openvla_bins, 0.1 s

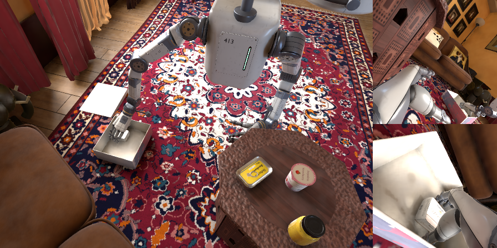R -369 58 1255, -39 53 76, -29 71 -64, 87, tips 15 -4 125, 21 97 126, 4 97 126, -13 98 121, -28 98 106. L 220 25 1081, -98 -11 16, 19 -61 77, 96, tips 15 12 123, 21 -106 124, 4 -106 125, -13 -107 122, -28 -104 102. Camera 1072, 3 -61 -79

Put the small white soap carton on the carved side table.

128 128 128 128 128 128 195 128 137 128 128 119 128 128 119 128 128 119 128 128 123 130 128 128 128 128 128 128 255 128 128 128 128 128 128 128 128 128 128 128 128 128 128 128
